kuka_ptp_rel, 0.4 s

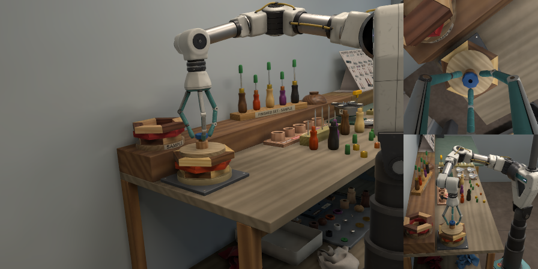R joints 108 28 -111 85 -74 79 49, 556 -63 151, 0 0 -100, -100 -6 0, 50, tips 0 -31 199, 27 16 200, -27 16 199. Torso joints 379. Base. Camera 78 956 403, 41 -88 -22, -91 -41 -7

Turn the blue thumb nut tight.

PTP_REL {A1 -1.60, A2 0.36, A3 2.41, A4 -0.14, A5 -1.53, A6 1.52, A7 -44.97}
GRIP(50.2)
